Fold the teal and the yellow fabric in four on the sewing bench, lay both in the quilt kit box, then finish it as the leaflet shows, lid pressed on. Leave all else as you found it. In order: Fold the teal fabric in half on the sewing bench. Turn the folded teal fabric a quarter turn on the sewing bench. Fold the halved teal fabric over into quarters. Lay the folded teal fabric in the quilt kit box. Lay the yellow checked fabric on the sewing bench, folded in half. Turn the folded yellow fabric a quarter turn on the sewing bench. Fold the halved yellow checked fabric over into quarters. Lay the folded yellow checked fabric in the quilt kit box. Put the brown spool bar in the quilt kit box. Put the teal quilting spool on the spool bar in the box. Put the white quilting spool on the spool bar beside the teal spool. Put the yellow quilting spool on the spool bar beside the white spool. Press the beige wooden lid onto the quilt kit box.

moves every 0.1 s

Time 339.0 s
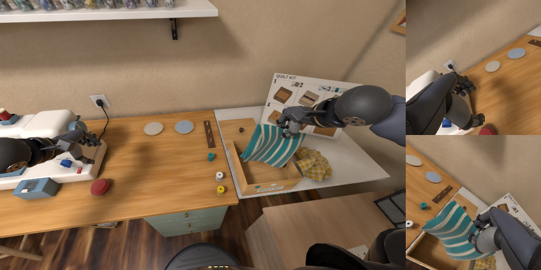C548 R566592331499600501487499599002t519547620i521565626m504563625r487559620l472559609e636554262 L406609326512598516514514402055t515488624i521419625m504418625r487418622l472416610e362559225 E492548

hold
hold
hold
R500499499
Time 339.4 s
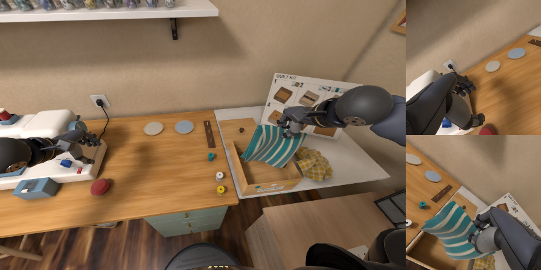C548 R567593332500600501487499599002t519547620i522564626m504563625r487559620l472559609e637554261 L406609326512598516514514402055t515488624i521419625m504418625r487418622l472416610e362559225 E492548

hold
hold
hold
hold
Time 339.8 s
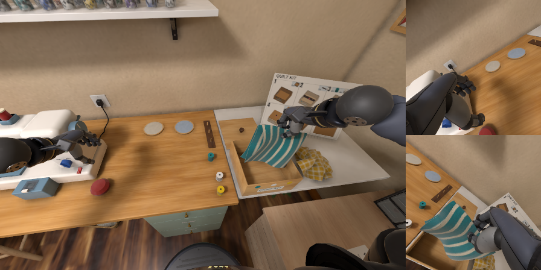C548 R567592331500600501487499599002t519547620i522564626m504563625r487559620l472559609e637554261 L406609326512598516514514402055t515488624i521419625m504418625r487418622l472416610e362559225 E492548

hold
hold
hold
hold
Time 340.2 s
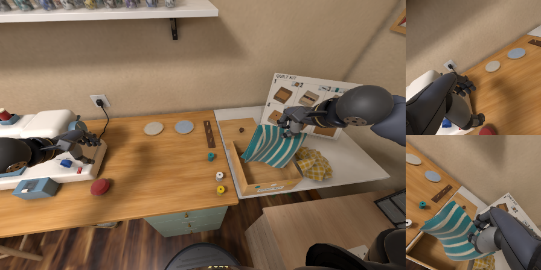C548 R567592331500600501487499599002t519547620i522564626m504563625r487559620l472559609e636554261 L406609326512598516514514402055t515488624i521419625m504418625r487418622l472416610e362559225 E492548

hold
hold
hold
hold
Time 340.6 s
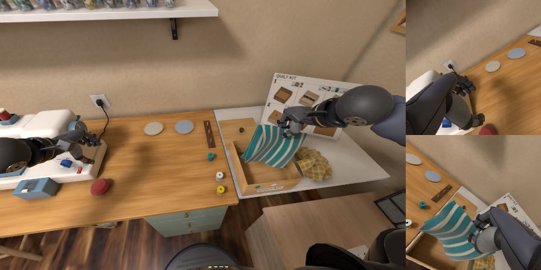C548 R567592331500600501487499599002t519547620i522564626m504563625r487559620l472559609e636554261 L406609326512598516514514402055t515488624i521419625m504418625r487418622l472416610e362559225 E492548

hold
hold
R499506500501495495500
R499512500502490489500
